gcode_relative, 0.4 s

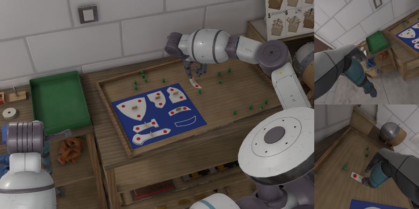R 903 -230 59, 0 -1 -100, -25 -97 1, 10, tips 22 37 153, 23 79 155, 9 55 92. L 561 563 310, 0 0 -100, -100 0 0, 119, tips 21 14 152, 30 -130 154, 6 -130 154. Base. Camera -179 544 1221, 61 -32 -72, -45 -89 1

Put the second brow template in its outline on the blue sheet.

T1 G91 G1 X-0.7 Y-1.3 Z-13.2 A0.0 B0.0 C0.3 S1.8
T1 M100 (thumb) 0.2 4.5 0.0
T1 M100 (index) 0.6 -7.7 0.2
